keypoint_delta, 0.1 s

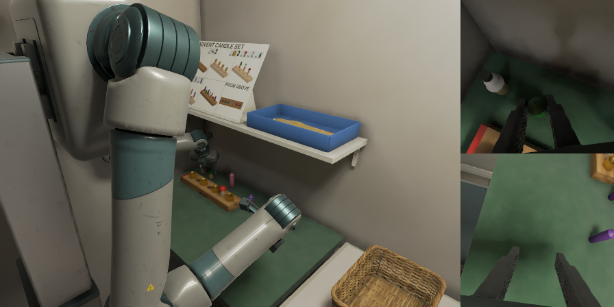R 64 609 649, -18 87 47, 72 -21 66, 59. L -101 673 1278, 16 86 48, 95 0 -31, 30. Base. Camera 705, 0 41 91, 100 0 0

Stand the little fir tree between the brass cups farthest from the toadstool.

R500500500 L501497499471500510528500492 B500500500
